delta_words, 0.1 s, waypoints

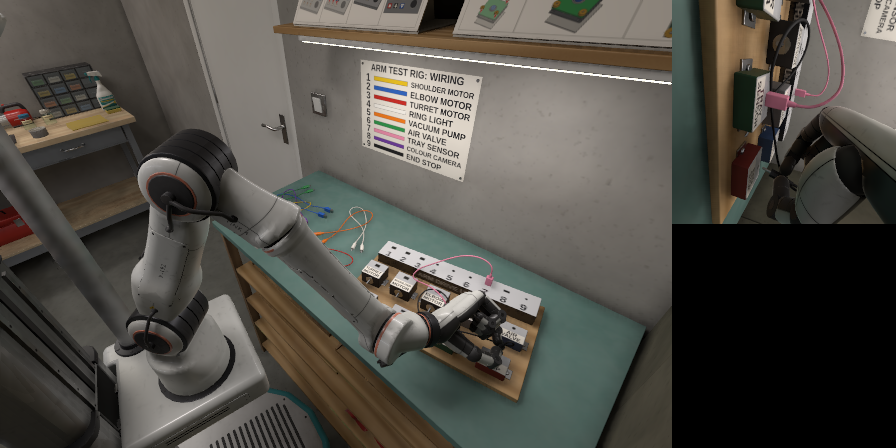R 308 651 400, 83 46 -33, 38 -3 92, 0, tips 27 53 156, 26 78 157, 10 65 89, -15 61 79, -32 59 72. Base. Camera 731, -4 60 80, 100 7 0

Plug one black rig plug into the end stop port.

R right 2 down 4 near 2 tipnear 1 tipright 2t500506497i501495498m500500500r500501499l501500500 B500500500
